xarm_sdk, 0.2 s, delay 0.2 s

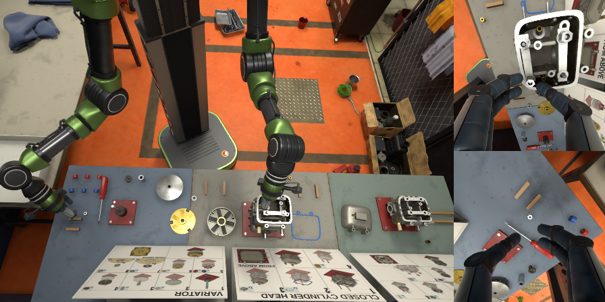R 324 -618 130, 0 0 -100, -94 -33 0, 25, tips 0 -22 145, 12 20 147, -12 20 147. L 631 -9 250, 0 1 -100, 72 -70 0, 20, tips 0 19 146, 12 -18 147, -12 -18 147. Base. Camera 740 -253 1080, -34 23 -91, 48 88 4
right.set_servo_cartesian([323.9, -618.4, 130.3, -179.9, 0.1, -70.8])
right.set_gripper_position(170)
right.move_thumb(0.0, -21.8, 145.5)
right.move_index(11.5, 20.5, 146.6)
right.move_middle(-11.5, 20.4, 146.7)
left.set_servo_cartesian([631.1, -8.9, 250.3, -179.8, -0.3, 45.9])
left.set_gripper_position(136)
left.move_thumb(0.0, 19.3, 145.8)
left.move_index(11.5, -17.7, 146.8)
left.move_middle(-11.5, -18.2, 146.7)
base.move(0.0, 0.0, 0.0)

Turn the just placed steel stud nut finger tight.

right.set_servo_cartesian([323.9, -618.2, 130.4, -179.9, 0.1, -70.8])
right.set_gripper_position(177)
right.move_thumb(0.0, -22.0, 146.1)
right.move_index(11.5, 20.8, 146.7)
right.move_middle(-11.5, 20.8, 146.8)
left.set_servo_cartesian([631.3, -8.7, 250.2, -179.9, -0.3, 45.9])
left.set_gripper_position(18)
left.move_thumb(0.0, 10.1, 145.9)
left.move_index(11.5, -8.1, 146.9)
left.move_middle(-11.5, -9.9, 146.8)
